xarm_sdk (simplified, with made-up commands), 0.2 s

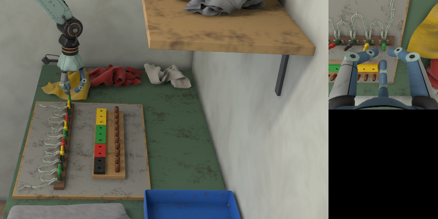R 456 208 907, 1 0 -100, 51 86 0, 24, tips 0 -20 146, 17 10 146, -17 10 146. Base. Camera 556 -1575 1861, 13 86 -50, 99 -10 8
arm.set_servo_cartesian([456.3, 207.8, 906.7, 179.8, 0.8, 149.5])
arm.set_gripper_position(146)
arm.move_thumb(0.0, -20.5, 146.3)
arm.move_index(17.3, 10.1, 146.1)
arm.move_middle(-17.4, 10.4, 146.4)
base.move(0.0, 0.0, 0.0)

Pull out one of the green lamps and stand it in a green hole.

arm.set_servo_cartesian([451.7, 209.0, 904.4, 179.9, 0.5, 149.5])
arm.move_thumb(0.0, -20.4, 146.1)
arm.move_index(17.3, 10.2, 146.0)
arm.move_middle(-17.4, 10.5, 146.4)
base.move(0.1, 0.0, 0.0)
